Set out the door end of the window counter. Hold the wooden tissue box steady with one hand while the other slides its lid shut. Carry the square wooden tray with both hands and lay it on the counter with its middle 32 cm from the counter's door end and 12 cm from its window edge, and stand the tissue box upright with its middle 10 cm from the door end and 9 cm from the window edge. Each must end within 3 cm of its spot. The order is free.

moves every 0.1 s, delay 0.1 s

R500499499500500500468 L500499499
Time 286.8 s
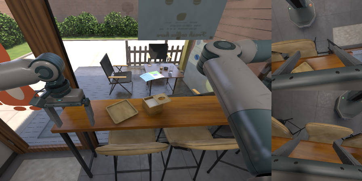C536 R653595346500600500400500494128e569534338 L437603325500600500400500494128e359547294

R497495493498500501500 L502500501501501500500
R491490483494500501460 L505502503501502499500
R483481470489500502468 L508503506502503499500
R476473457485500504460 L510503507502504499500
R470466448481501505468e484490498 L510503509502504499500
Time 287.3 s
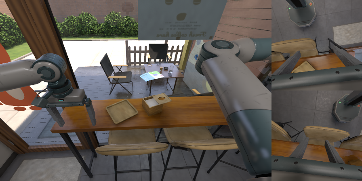C536 R648590339498599490400497494040e566533338 L439604327501600501400501497128e360548295

R467463443479501506460e482480495 L511504510502505498500
R466460441477501506500e480480495 L513505511503505498500
R465458441476501506500e481485496 L516506513504506498500
R464458441476502507500e481484495 L518507515504507498500
R464458443475503507500e481484494 L519507516504507498500
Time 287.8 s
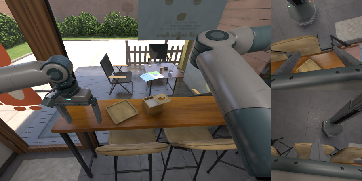C536 R635574316490591460401488498000e558525336 L445607333504600505400503505128e364550300

R465458445475503507500e483488495 L519507517504508497500
R465458447475503507500e483495497 L520507516504508497500
R466458449476504507500e485501499 L519507517505508497500
R466458452476505507500e486504500 L520507517505508497500
R466458455476506507500e487507501 L520507517505507498500
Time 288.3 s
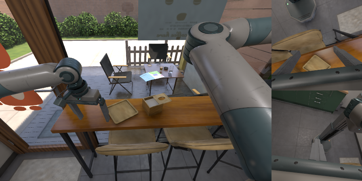C536 R620557294480572433402480509000e551521334 L453610340508599510402506517128e368553304

R466459459476507508500e488509502 L520508517504508498500
R467460463476508508500 L521508517504508498500
R468462466476508507500e492519505 L520508517504508497500
R468464471477509507500 L521507517505508497500
R468466476478510506500 L520507517505508497500
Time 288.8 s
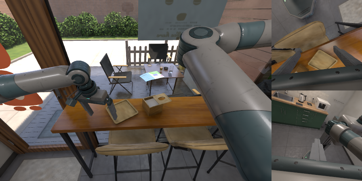C536 R605540278464541416407476528000e546526335 L462614349513598515405509529128e373556309

R468468482479512506500 L520507517505508497500
R470471487479513505500 L520507517504507497500
R472475494480514505500e502518505 L520507517504507497500
R475480501482515504500e506525507 L519506516504507498500
R477484506484515503500e516554512 L518506515504507498500
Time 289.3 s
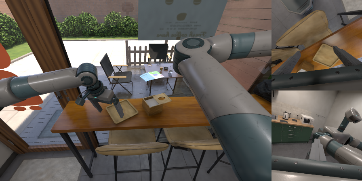C536 R594530275448516416415481549000e546533337 L469617356519597518408510539128e378560313

R480490511487515502500e529588515 L517505513504507498500
R482494515488515501500e541603511 L516505513504506498500
R484498521489515500500e551609502 L516505513504506498500
R485502525490516499500e561607491 L516505512504506498500
R486506529491516498500e572605479 L515506511503506498500
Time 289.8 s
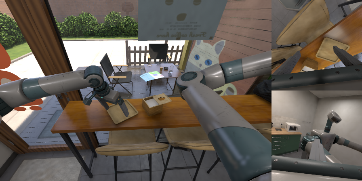C536 R586527282431503428428491569000e562571340 L476620361523595521413510548128e382562315

R486510537492518497500e582599466 L517505513504506498500
R485515544492520495500e589589454 L518506515504507497500
R486521552493522494500e590574445 L520507516504507497500
R487527556493523493500e583556443 L520507517504508497500
R489531559495524492500e572539446 L520507517504508497500
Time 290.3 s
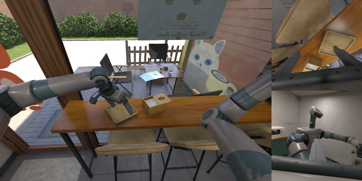C536 R579534301414502449449503586000e597606322 L483623368528593523419511557128e387566318

R490534561496524490500e559526453 L519507517505508498500
R492536562497524489500e551516459 L518507517505508497500
R493538563497523489500e548509460 L519507516505507497500
R494540564497523489500e548505458 L518507516504507497500
R495542564498523488500e549498458 L519506516504508497500
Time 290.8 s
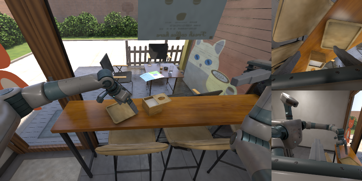C536 R576551330403515481483515598000e620613304 L493626376535590525427510567128e392569321

R496543563498523488500e548492459 L519506517505508497500
R497544563498522487500e546486461 L519507516505508497500
R497544562498522488500e537484469 L519507516505508497500
R498545562499522487500 L519507516504508498500
R498546562499522488500 L519507516504508498500
